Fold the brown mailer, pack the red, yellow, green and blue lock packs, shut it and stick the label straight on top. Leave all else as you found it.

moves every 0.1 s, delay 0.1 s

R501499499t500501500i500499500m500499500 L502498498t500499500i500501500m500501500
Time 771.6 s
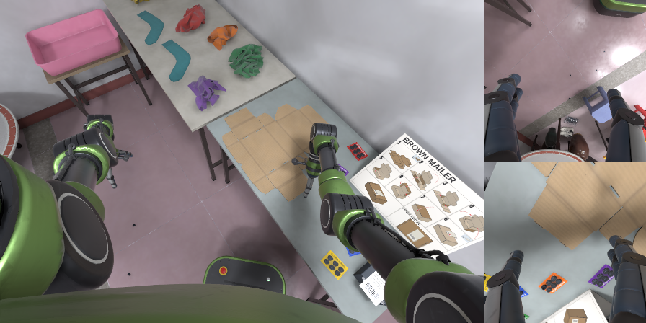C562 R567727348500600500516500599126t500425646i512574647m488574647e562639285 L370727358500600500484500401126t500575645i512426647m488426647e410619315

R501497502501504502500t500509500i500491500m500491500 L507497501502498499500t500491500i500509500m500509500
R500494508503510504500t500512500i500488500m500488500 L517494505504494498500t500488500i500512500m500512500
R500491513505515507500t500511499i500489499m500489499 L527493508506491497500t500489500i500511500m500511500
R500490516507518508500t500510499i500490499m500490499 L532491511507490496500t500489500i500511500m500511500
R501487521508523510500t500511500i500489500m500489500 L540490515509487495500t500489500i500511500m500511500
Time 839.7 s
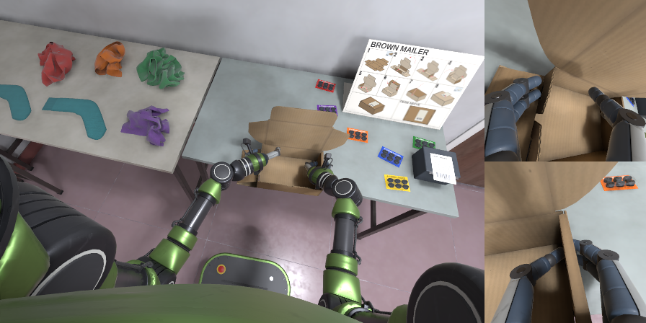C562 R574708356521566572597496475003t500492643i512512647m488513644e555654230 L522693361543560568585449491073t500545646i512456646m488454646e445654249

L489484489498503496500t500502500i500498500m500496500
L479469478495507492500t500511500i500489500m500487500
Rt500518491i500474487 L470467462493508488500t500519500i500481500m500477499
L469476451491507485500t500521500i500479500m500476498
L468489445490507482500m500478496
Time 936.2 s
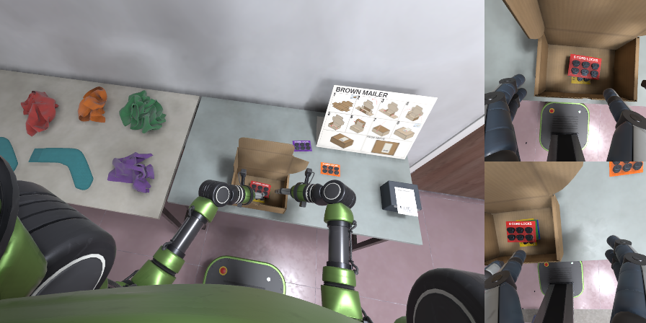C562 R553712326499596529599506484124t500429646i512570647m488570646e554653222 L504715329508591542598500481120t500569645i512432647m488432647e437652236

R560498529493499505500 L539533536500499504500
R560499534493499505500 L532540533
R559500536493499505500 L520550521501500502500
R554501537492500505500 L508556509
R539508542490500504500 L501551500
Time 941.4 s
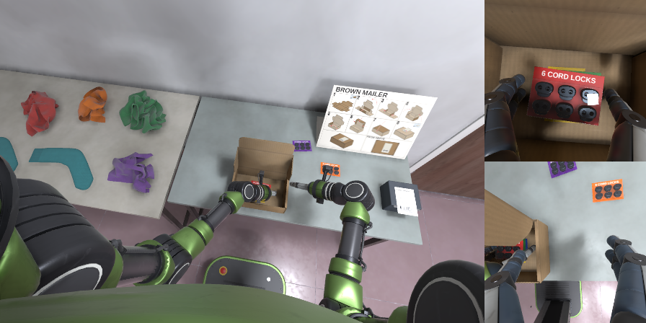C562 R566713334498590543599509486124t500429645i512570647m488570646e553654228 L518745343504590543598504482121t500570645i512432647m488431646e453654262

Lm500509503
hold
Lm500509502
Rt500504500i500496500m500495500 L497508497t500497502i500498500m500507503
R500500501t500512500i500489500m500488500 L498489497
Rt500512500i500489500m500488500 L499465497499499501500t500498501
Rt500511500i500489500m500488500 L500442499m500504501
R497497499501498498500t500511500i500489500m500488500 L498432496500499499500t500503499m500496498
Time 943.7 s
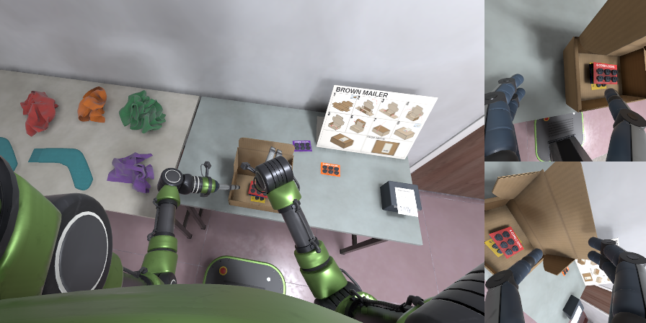C562 R521679343517561577531422555069t500456646i512543647m488543647e556654236 L476723340539584537591471470124t500571646i512430646m488430647e449654244

L492527504500500500500
L498521500
R501499498500499500500 L501517498
L501513497
Lt500495502
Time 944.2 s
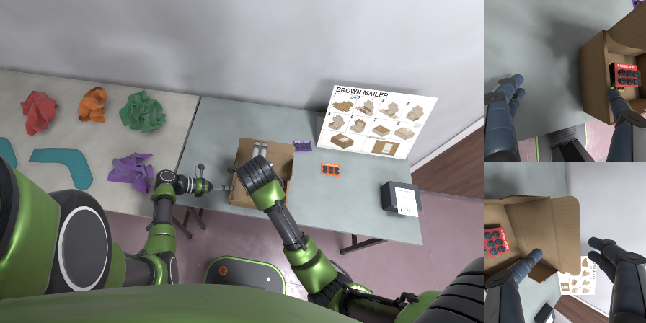C562 R514674344514555582509417555069t500456646i512543647m488543647e554654240 L471734344542583537590468469126t500576644i512430646m488430647e448654254

Lt500492503
Lt500490503
R501499500 Lt500489504
Lt500487504
Lt500486505
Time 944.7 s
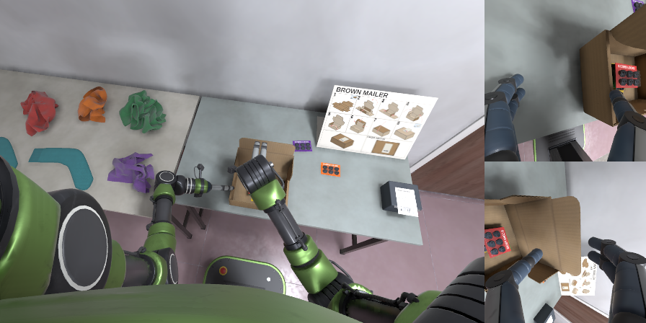C562 R514674344513555582509417555069t500456646i512543647m488543647e554654240 L471735344544582536589465470126t500577643i512430646m488430647e448654255

L502507497t500486505
R501499498 Lt500485505
Lt500484506
Lt500483506
Lt500482506
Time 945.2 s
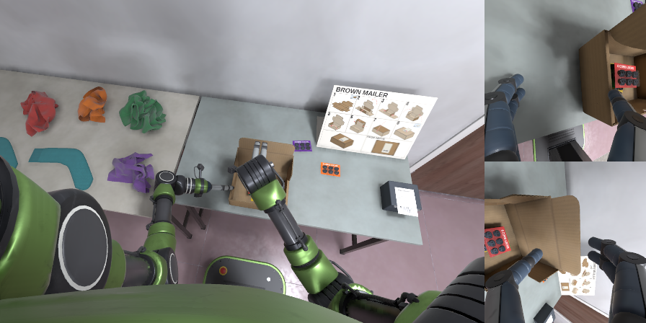C562 R514673344513555582509417555069t500456646i512543647m488543647e554654240 L471735344545582536589465470126t500576644i512430646m488430647e447654255

Lt500482506
Lt500481506
Lt500481506
R502502508501500500500 Lt500480506
R505506528504500499500 Lt500480506
R508513545506500499500 Lt500479506
R509520550507500499500
R508526542507500499500 Lt500479506
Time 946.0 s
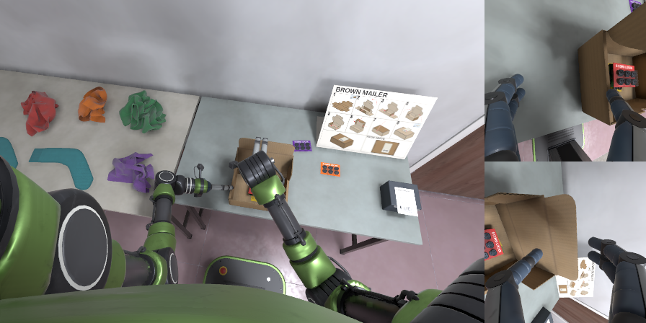C562 R515675352514552584508415552069t500456646i512543647m488543647e552654244 L471735344545582536589465470126t500573645i512430646m488430647e447654256

R505529526510500498500
R503529510516500497500 Lt500478506
R500527496524500496500
R499525486529500495500 Lt500477506
R497527480532500495500
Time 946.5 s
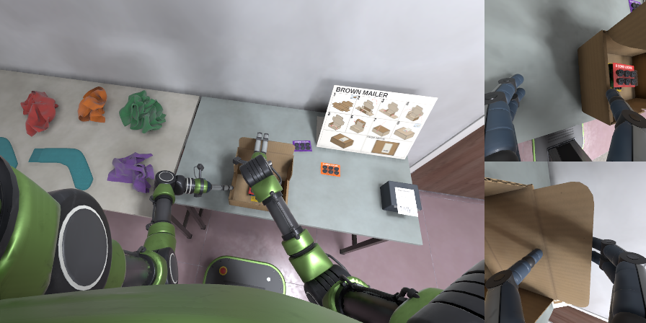C562 R517686363516535592506406534069t500456646i512543647m488543647e553654243 L471735344545582536588464470126t500573645i512430646m488430647e447654255

R496532477529499495500 Lt500477506
R495540475523498496500t500502500i500496500m500496500
R496546476514498497500t500508499i500487500m500486500
R496547478503499499500t500515498i500480500m500479500
R497538483496499501500t500515498i500482500m500481500
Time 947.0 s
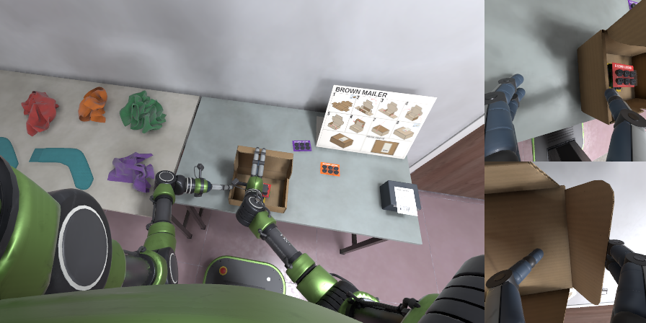C562 R516698355517496598499400496075t500459645i512551646m488551646e557654236 L471734345545581537589464470124t500571646i512430646m488430647e447654257

R498525489t500492501i500496501m500496501 Lt500478505
R499513495496500501500m500500501
Ri500501500
R500502500t500495500 Lt500478505
hold
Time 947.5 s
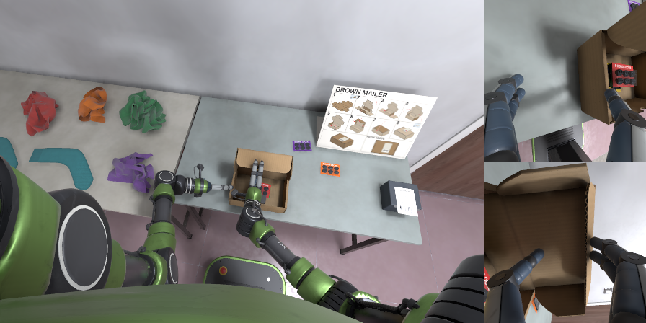C562 R515707350517500599500400500070t500457646i512545647m488545647e557654236 L471734344545581536588464470124t500571646i512430646m488430647e447654256

R500500500t500496500i500501500m500501500
R500483495493500501500t500493500i500505500m500505500
R499460488484500502500i500505500m500505500
R498445486474500504500m500504500
R498443490467500506500m500502500
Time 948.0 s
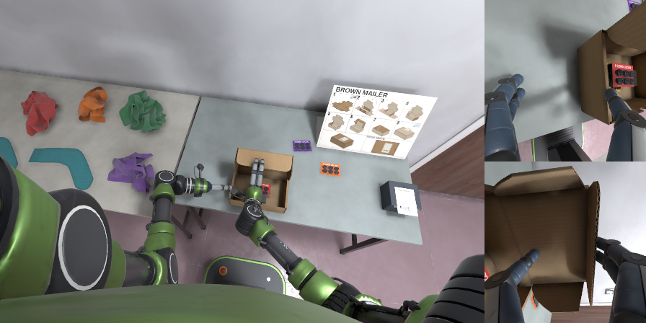C562 R515702348517507598501400507082t500451646i512550647m488550647e560654233 L471734344546581536588464470124t500571646i512430646m488430647e447654256

R499461505465500506500m500500499
R501484523467499506500m500499500
R503514530471499505500i500499500m500499500
R503536527474500505500
R501541507478500504500
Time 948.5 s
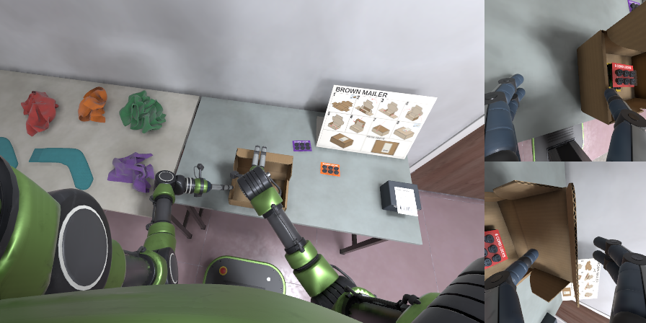C562 R515690351514552584508415551084t500449646i512550647m488550647e554654241 L471734344545581536588464470124t500571646i512430646m488430647e447654256

R498532485482500503500
R495520467485500503500
R493514456486500502500
R492513453486500502500
R492516454485500502500m500499500
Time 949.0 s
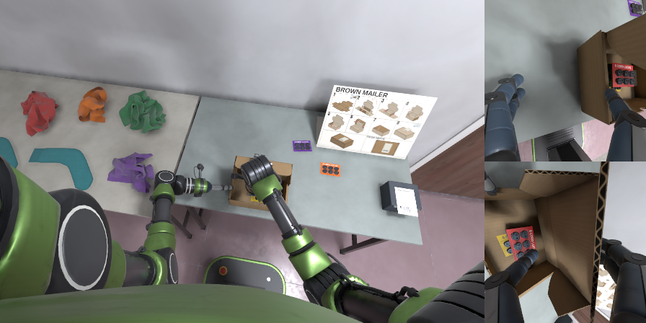C562 R514704344511573567512432573084t500449646i512551647m488551647e552654245 L471734344546581536588464470124t500571645i512430646m488430647e447654256

R493521456484500503500m500498500
R493525459483500503500
R494530462482500503500i500497500m500497500
R494533466482500503500
R496531473485500502500i500488502m500488502
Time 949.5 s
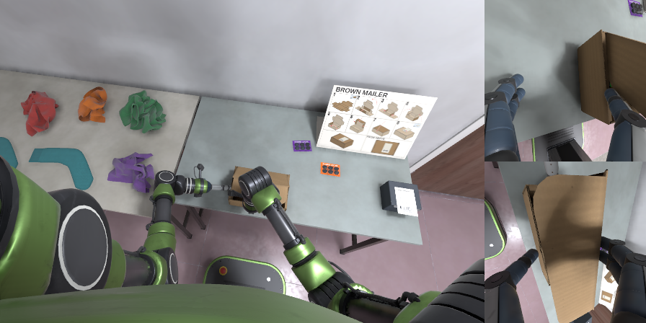C562 R511712326508587549514450585093t500449646i512559645m488559645e554654241 L471735344545581536588464469124t500571646i512430646m488430647e447654256

R498526481i500476504m500476504
R499508497495500501500i500485501m500485501
Ri500489501
Ri500493500m500493500 Lt500480505
R500500500m500496501
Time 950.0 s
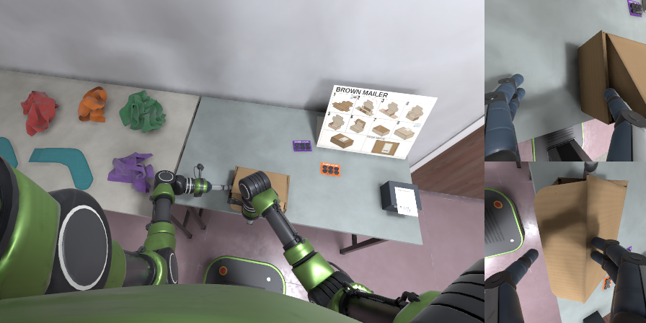C562 R510720319506593537515462591079t500449646i512546647m488546646e554654241 L471734344546581536588464469123t500570646i512430646m488430647e447654256

Rt500504500m500496500
R500499502t500511500i500500499m500499500
R500499503t500511500i500501500m500501500
R500498505t500511500i500502500
R500498505499501500500t500512500m500501500 Lt500480505
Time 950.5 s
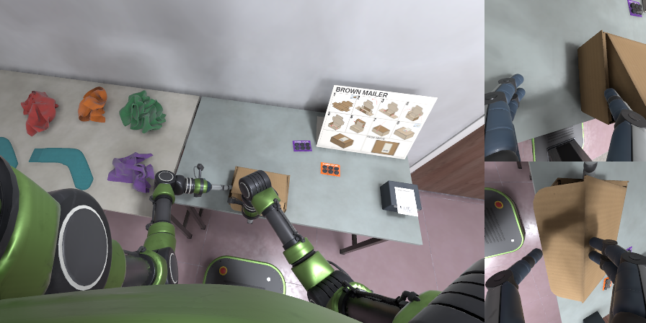C562 R510719319506593537515463591069t500458646i512544646m488544647e553654241 L471734344546581536588464469124t500571646i512430646m488430647e447654256

R500498505t500512500
R500499505t500502499i500496500m500496500
R500499506t500504498i500492500m500492500
R500499507499501500500t500506498i500489500m500490500 Lt500481505
R500499507t500510498i500492500
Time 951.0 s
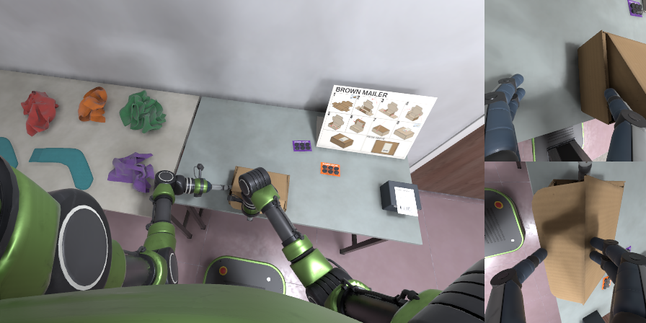C562 R510718321507593536516463592064t500463646i512544646m488544647e553654243 L471734344545581536588464470124t500571646i512430646m488430647e447654256

R500499507t500512498
R500500506499501501500t500514498
hold
Rt500516498i500492500m500492500
hold
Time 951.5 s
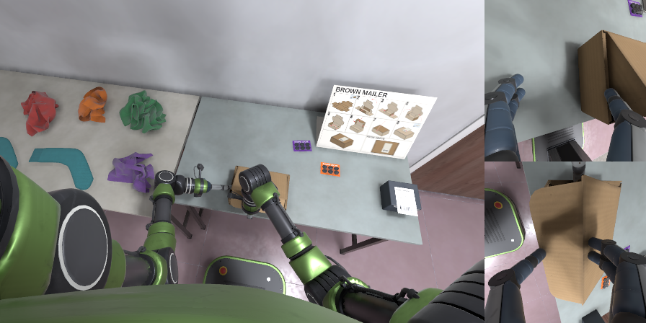C562 R510717322507593536517464592063t500462645i512542646m488542646e552654245 L471734344545581536588464470124t500571646i512430646m488430647e447654256

Rt500517497i500491500m500491500
Rt500518496i500490499m500490499
R500499504
R500494507t500520495i500489499m500488499
R501488510498500501500
R501486512497500501500
R501486513499501501500
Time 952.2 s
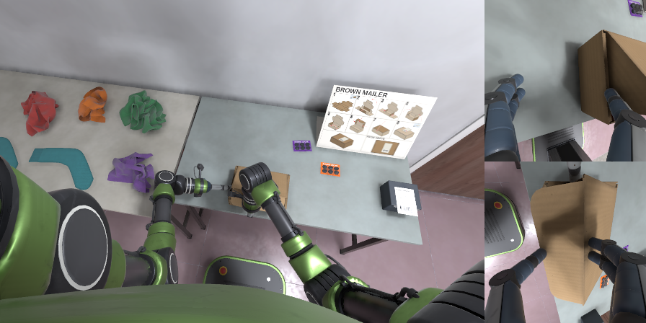C562 R510715324507593536516464592062t500463645i512542646m488542646e552654245 L471734344545581536588464470124t500571646i512430646m488430647e447654256

R502489514502501500500
R502494515506500499500
R502500516509500499500
R502506516507500499500
R502511517502501500500
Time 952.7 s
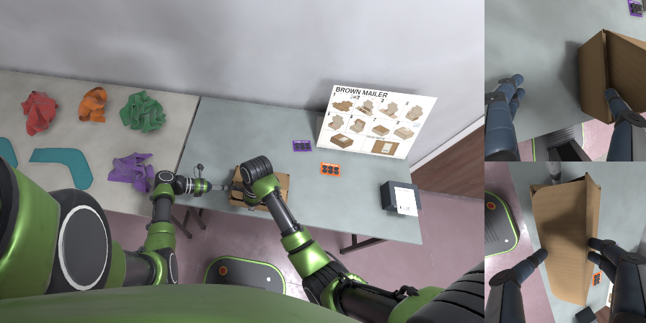C562 R511711329508591541516459590059t500465645i512541645m488540646e551654247 L471734344545581536588464470124t500571646i512430646m488430647e447654256

R502515515500501500500
R501519509503500500500
R499521501509500499500t500516497
R498522495513500498500 Lt500481505
R498520492517500497500t500508500i500491500m500491500
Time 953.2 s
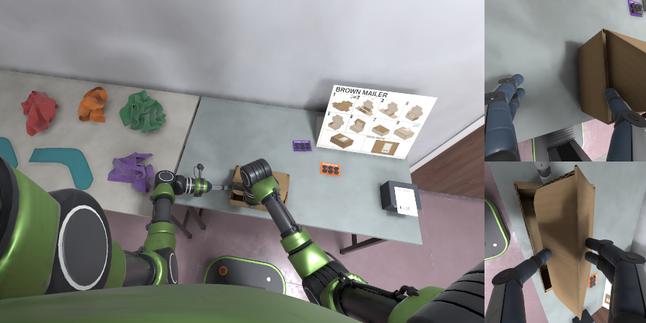C562 R512716332509587548516452586045t500473643i512536645m488535645e551654246 L471734344545581536588464470124t500571646i512430646m488430647e447654256

R498519490519500497500t500503501i500495501m500495501
R498516492517500497500t500500501i500498501m500498501
R499510495t500501500
Rt500504500i500497500m500497500
hold
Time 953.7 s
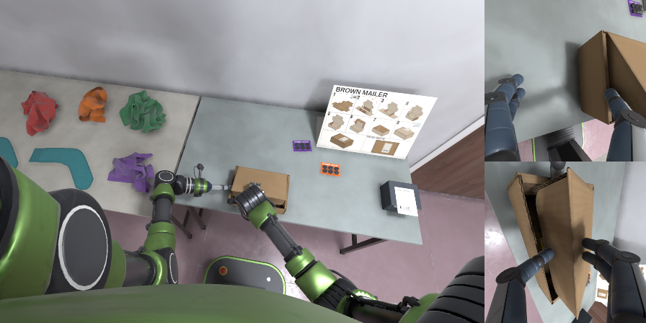C562 R511722329513573567513432572042t500474645i512533646m488533647e556654237 L471734344545581536588464470124t500571646i512430646m488430647e447654256

Rm500496499
Ri500496499
R500500500499500501500
R499498494490500502500
R498497488481500504500
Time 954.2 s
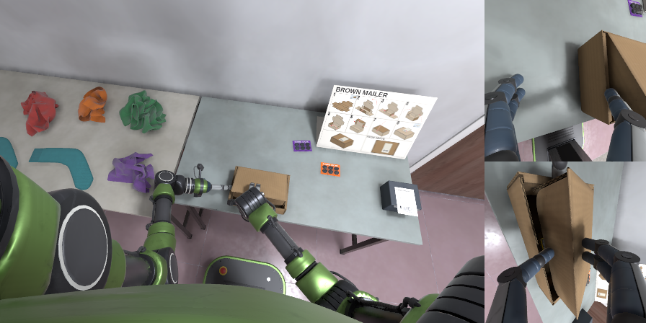C562 R511722329513573567514432572041t500474645i512533646m488533646e557654236 L471734344545581536588464470124t500571646i512430646m488430647e447654256

R497500485475499505500t500505499i500495500m500495500 Lt500481504
R497507485475499505500
R498514489480500503500t500493501
R499519492486500502500t500492501 Lt500481505
R500517495492500501500i500497500m500496500
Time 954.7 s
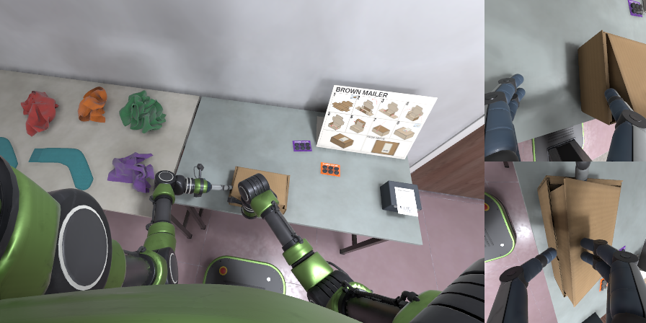C562 R510724323508590542516457589036t500477645i512531646m488531647e553654242 L471734344546581536588464470124t500571645i512430646m488430647e447654256

R500510498496500501500i500496500
hold
Rm500497500
R500500500m500497500 L500500500500500500500
hold
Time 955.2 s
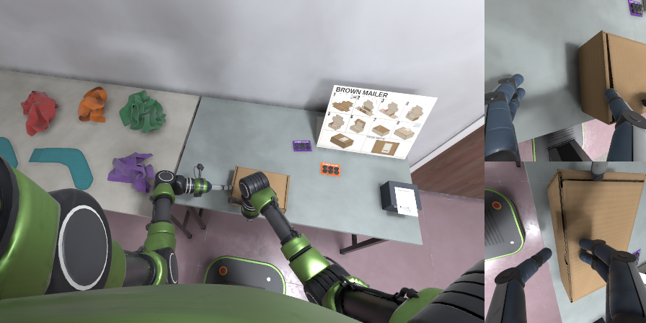C562 R510728321507593536517464592041t500471645i512529647m488529647e552654245 L471734344545581536588464470124t500571645i512430646m488430647e447654256

hold
Lt500488503
Lt500490503
Ri500501500 Lt500492502
R500504499m500499499 L500506499501499506500t500493502
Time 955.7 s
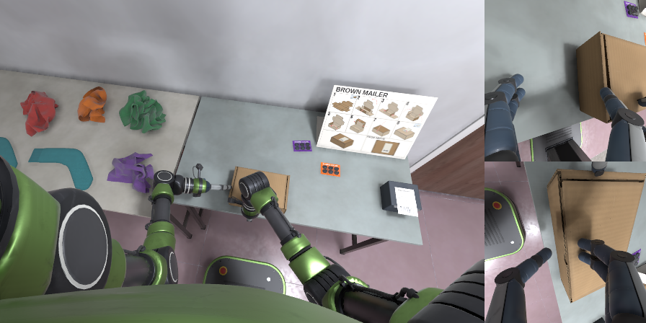C562 R510728321507593536517464592039t500471645i512527647m488527647e552654244 L471734344548580535587462469117t500564648i512430646m488430647e447654256

R499508497m500500499 L500510498502499511500t500494501
R499509497i500501500 L500512497502499511500t500495501
L501512496501499509500t500493502
R501503499 Lt500491503
L504511495
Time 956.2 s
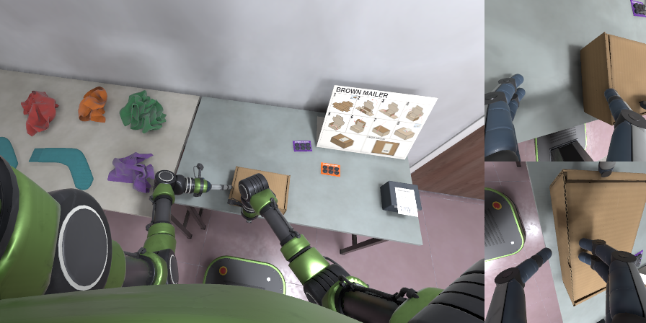C562 R509730321507593536517464592040t500471645i512529647m488528646e552654244 L471734344543582537589467470124t500571645i512430646m488430647e448654255

Rm500501501
hold
Ri500499500
hold
R502497500t500505500i500495500m500496500 L504507495t500490501i500505500m500505500
R502484501 L504498495t500493501
R504472503500500501500t500505500i500495500m500495500 L504489495500502507500t500494501i500505500m500505500
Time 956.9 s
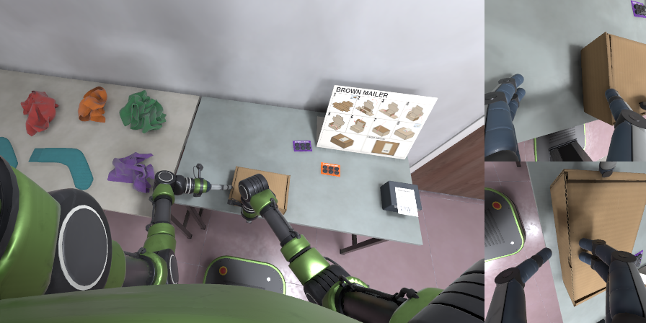C562 R510730320507593536517464592039t500471645i512528647m488528647e552654244 L471734344543582537589466470123t500572645i512431647m488431647e448654254

R511465504502500502500t500504500i500495500m500495500 L503480496t500493501i500505500m500504500
R523467503504500504500t500503499i500497499m500498499 L507474499499503504500t500495500i500505500m500504500
R540473503508500506500t500501500i500499500m500499500 L521473503494504499500t500496500i500505500m500504500
R554480504510500508500t500503500i500498500m500498500 L537475507488505494500t500496500i500505500m500504500
R563484506512499510500t500507498i500495499m500495499 L548478511484505491500t500495500i500505500m500504500
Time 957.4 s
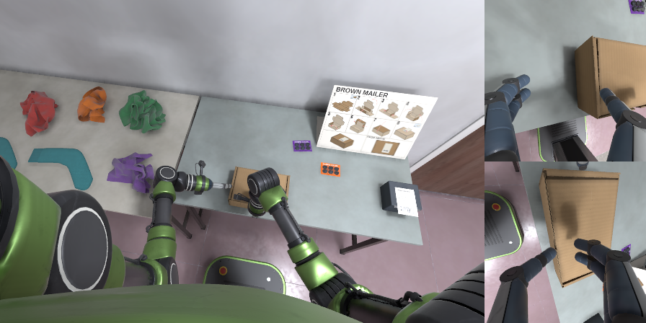C562 R516718322503592539518461590027t500478645i512522646m488522646e556654238 L473727343541585534590469469107t500563646i512440647m488439647e448654250

R566485507513499510500t500500501i500499500m500500501 L552479511482505490500i500505500m500505500
R566485506513500510500t500498501m500501501 L553479512481505489500t500495500i500505500m500505500
R566484505513500509500 L548481510483504490500t500495500i500505500m500505500
R565484505513500509500 L532487506489503493500t500495500i500505500m500505500
R565484506513500510500 Lt500495500i500505500m500505500
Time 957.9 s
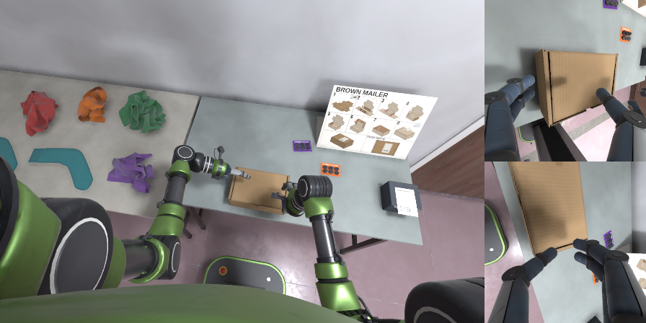C562 R543711325488583555525449583024t500479646i512520646m488521647e557653222 L494718348554584508582450473093t500556646i512447647m488446647e448653265

R565485506513500510500 Lt500495500i500505500m500505500
R566485506513500510500 Lt500495500i500505500m500505500
R566485506513500509500 Lt500495500i500505500m500505500
R566487505513500508500 Lt500495500i500505500m500505500
R565491501512501506500 Lt500495500i500505500m500505500
